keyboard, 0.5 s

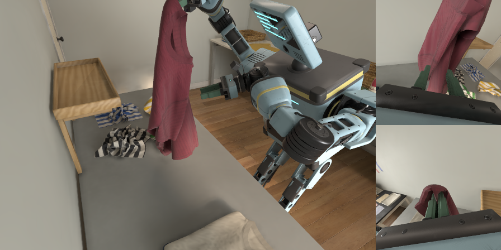R -50 91 828, -55 27 -79, -82 1 57, 3. L 62 376 776, -96 30 3, 3 -1 100, 39. Base. Camera 1611, 0 56 83, 100 0 0

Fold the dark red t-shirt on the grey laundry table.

R> x2 L> a31 f7 w6 q8 j1 x1
